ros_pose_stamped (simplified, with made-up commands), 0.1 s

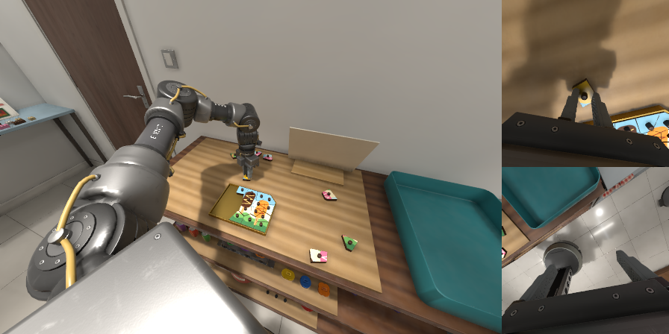R 421 -426 321, 0 0 -100, 0 -100 0, 110. L 551 451 38, 0 0 -100, -19 -98 0, 24. Base. Head 41 39. Camera 115 55 566, 59 50 -64, 65 -76 0
right_pose: {position: {x: 0.4207, y: -0.4265, z: 0.3206}, orientation: {x: -1.000, y: 0.000, z: 0.000, w: 0.000}}
right_gripper: {position: 0.1100}
left_pose: {position: {x: 0.5514, y: 0.4514, z: 0.0382}, orientation: {x: -0.996, y: 0.095, z: -0.001, w: 0.001}}
left_gripper: {position: 0.0243}
base: {forward: 0.0000, left: 0.0000, turn_left: 0.000}
head: {pan: 0.709, tilt: 0.689}

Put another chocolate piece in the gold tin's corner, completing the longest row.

right_pose: {position: {x: 0.4210, y: -0.4261, z: 0.3207}, orientation: {x: -1.000, y: 0.000, z: 0.000, w: 0.000}}
left_pose: {position: {x: 0.5517, y: 0.4518, z: 0.0380}, orientation: {x: -0.996, y: 0.094, z: 0.001, w: 0.001}}
left_gripper: {position: 0.0083}
